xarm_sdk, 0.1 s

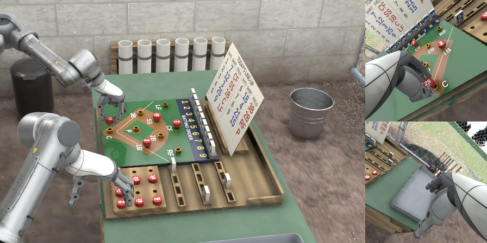R 493 -301 1190, 0 0 -100, 100 0 0, 104, tips 9 -10 133, 25 112 135, 7 113 135, -11 113 131. L 559 371 943, -14 0 -99, -99 0 14, 22, tips 15 -31 134, 25 -69 136, 7 -68 135, -11 -47 60. Base. Camera 474 -1216 2039, 18 80 -57, 98 -18 5
right.set_servo_cartesian([493.4, -300.9, 1190.3, -179.9, 0.0, 90.0])
right.set_gripper_position(850)
right.move_thumb(8.8, -10.0, 133.1)
right.move_index(24.9, 112.3, 134.9)
right.move_middle(6.5, 112.7, 135.3)
right.move_ring(-11.4, 113.1, 131.3)
left.set_servo_cartesian([559.0, 371.0, 943.5, 172.1, 0.0, -90.0])
left.set_gripper_position(179)
left.move_thumb(15.3, -30.6, 133.7)
left.move_index(25.4, -69.1, 135.6)
left.move_middle(6.7, -68.3, 135.2)
left.move_ring(-10.8, -47.0, 60.1)
base.move(0.0, 0.0, 0.0)

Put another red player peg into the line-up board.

right.set_servo_cartesian([493.3, -300.9, 1190.3, -179.9, 0.0, 90.0])
right.move_thumb(8.8, -9.9, 133.1)
left.set_servo_cartesian([559.3, 372.3, 929.8, 172.0, -0.7, -90.0])
left.set_gripper_position(58)
left.move_thumb(14.3, -50.7, 127.7)
left.move_index(23.7, -58.2, 132.4)
left.move_middle(6.4, -58.4, 131.3)
left.move_ring(-10.8, -46.4, 60.5)
base.move(0.1, 0.0, 0.0)
